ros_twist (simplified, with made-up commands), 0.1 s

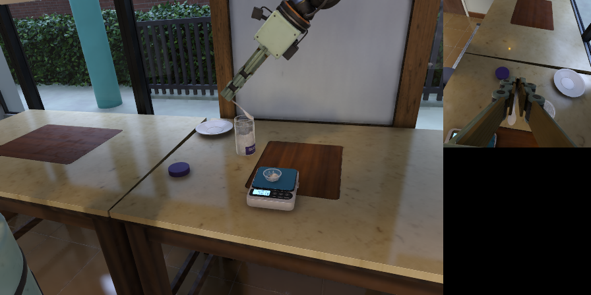R 725 -179 238, -4 68 -73, 100 4 -1, 6. Camera -73 -473 476, 83 35 -43, 35 -93 -9

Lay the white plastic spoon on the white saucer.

twist: {linear: {x: 0.177, y: 0.176, z: -0.024}, angular: {x: -0.43, y: -0.06, z: 0.00}}
gripper: {position: 0.000}
